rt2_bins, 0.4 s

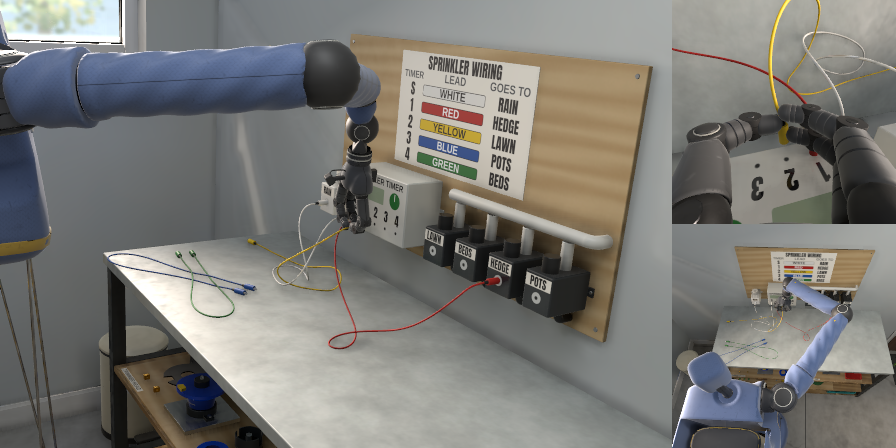R 872 -185 1067, 9 19 -98, 15 97 20, 0, tips 0 -14 159, 15 2 160, -15 14 161. Base. Camera -159 -1661 1583, 53 80 -27, 84 -54 6

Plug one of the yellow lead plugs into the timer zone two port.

0 132 127 127 128 128 128 255 128 128 128 128 128 128 128 128 128 128 128 128
